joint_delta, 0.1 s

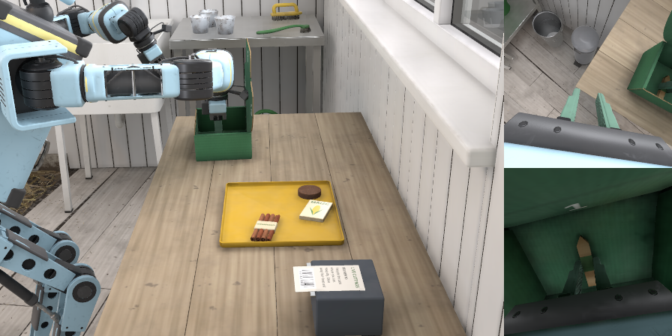R joints 121 26 -99 85 90 -81 85, 568 -129 21, -1 0 -100, -43 -90 0, 20. L joints 122 43 -83 119 69 -85 65, 537 155 144, 45 -8 -89, -18 -98 -1, 30. Torso joints 330. Base. Camera -194 -1694 669, 45 80 -40, 87 -50 -3

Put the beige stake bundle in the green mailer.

R498500499500499502500498 B500500500
